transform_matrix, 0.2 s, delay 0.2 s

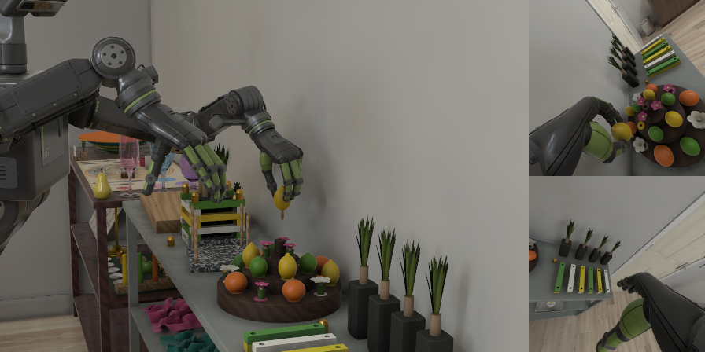R 433 -454 318, 0 0 -100, 98 -22 0, 96, tips 15 -12 123, 21 106 124, 4 106 125, -13 107 122, -28 104 102. L 585 22 210, 13 2 -99, -67 74 -7, 27, tips 14 -26 124, 23 -69 125, 6 -68 125, -11 -42 56, -22 -41 51. Base. Camera 584 -1655 580, -2 98 -19, 100 2 1
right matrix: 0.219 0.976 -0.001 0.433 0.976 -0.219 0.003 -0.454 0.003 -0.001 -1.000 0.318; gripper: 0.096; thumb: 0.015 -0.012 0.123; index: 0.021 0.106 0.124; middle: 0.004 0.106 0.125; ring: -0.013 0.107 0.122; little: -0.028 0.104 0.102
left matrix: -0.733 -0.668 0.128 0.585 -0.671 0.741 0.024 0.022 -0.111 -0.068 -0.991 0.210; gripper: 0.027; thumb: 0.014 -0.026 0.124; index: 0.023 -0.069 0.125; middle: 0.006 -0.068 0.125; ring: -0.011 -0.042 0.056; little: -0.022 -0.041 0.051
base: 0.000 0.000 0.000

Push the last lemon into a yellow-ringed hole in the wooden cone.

right matrix: 0.219 0.976 0.000 0.433 0.976 -0.219 0.002 -0.454 0.002 0.000 -1.000 0.318
left matrix: -0.738 -0.661 0.137 0.622 -0.666 0.746 0.017 -0.020 -0.113 -0.079 -0.990 0.163; gripper: 0.012; thumb: 0.017 -0.053 0.114; index: 0.022 -0.055 0.121; middle: 0.006 -0.054 0.119; ring: -0.010 -0.042 0.056; little: -0.021 -0.041 0.051
